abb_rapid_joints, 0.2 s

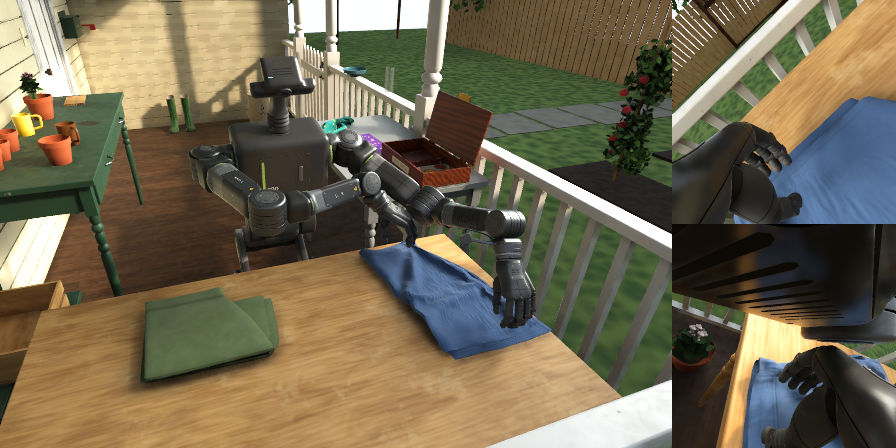R joints 93 -18 -90 89 60 -63 44, 310 300 44, 0 1 -100, 36 93 1, 54, tips 15 13 125, 21 82 125, 4 82 126, -12 82 121, -28 84 110. L joints 73 30 -21 49 46 -74 -17, 709 385 47, 0 -4 -100, -98 20 -1, 33, tips 15 -23 124, 21 -71 125, 4 -71 125, -12 -72 122, -27 -74 109. Torso joints 192. Base. Camera 1336 -247 756, -82 28 -50, 32 95 0
T_ROB_R: MoveAbsJ [93.2,-18.3,-90.3,89.3,59.8,-62.6,44.4], vmax, fine, tool0;
T_ROB_R: g_MoveTo 54.3;
T_ROB_R: Set_thumb [15.2,12.6,124.7];
T_ROB_R: Set_index [21.4,81.9,125.3];
T_ROB_R: Set_middle [3.8,81.9,125.6];
T_ROB_R: Set_ring [-12.2,81.9,121.4];
T_ROB_R: Set_little [-28.0,84.2,109.6];
T_ROB_L: MoveAbsJ [73.0,30.4,-20.6,49.2,46.3,-74.1,-16.7], vmax, fine, tool0;
T_ROB_L: g_MoveTo 32.7;
T_ROB_L: Set_thumb [14.8,-23.3,124.2];
T_ROB_L: Set_index [21.0,-71.1,125.3];
T_ROB_L: Set_middle [4.2,-71.0,125.2];
T_ROB_L: Set_ring [-12.4,-72.0,121.7];
T_ROB_L: Set_little [-27.3,-73.9,109.0];
Set_torso [191.6];
Set_base [0.0,0.0,0.0];

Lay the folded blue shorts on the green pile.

T_ROB_R: MoveAbsJ [94.0,-17.0,-88.8,90.8,59.0,-65.6,49.7], vmax, fine, tool0;
T_ROB_R: g_MoveTo 60.0;
T_ROB_R: Set_thumb [15.2,7.6,124.7];
T_ROB_R: Set_index [21.4,85.9,125.3];
T_ROB_R: Set_middle [3.8,85.9,125.6];
T_ROB_R: Set_ring [-12.2,85.9,121.4];
T_ROB_R: Set_little [-27.0,87.2,109.6];
T_ROB_L: MoveAbsJ [72.3,31.5,-19.8,52.2,46.8,-75.9,-15.0], vmax, fine, tool0;
T_ROB_L: g_MoveTo 39.8;
T_ROB_L: Set_thumb [14.8,-17.3,124.2];
T_ROB_L: Set_index [21.0,-76.2,125.3];
T_ROB_L: Set_middle [4.2,-76.0,125.2];
T_ROB_L: Set_ring [-12.4,-76.9,121.7];
T_ROB_L: Set_little [-27.3,-78.9,109.0];
Set_base [0.1,-0.3,0.0];
